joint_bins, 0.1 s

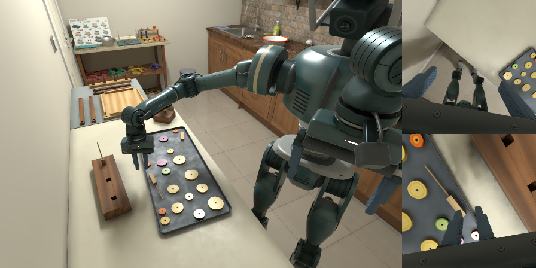R joints 23 68 -23 85 -106 85 -40, 429 -501 88, 7 7 -99, 68 -74 0, 23. L joints 122 21 -100 80 -61 97 -122, 474 81 403, 0 0 -100, 0 -100 0, 110. Torso joints 494. Base. Camera 807 68 690, -65 -49 -57, -60 80 0

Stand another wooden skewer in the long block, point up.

133 126 122 133 122 135 123 53 128 128 128 128 128 128 128 255 128 128 128 128
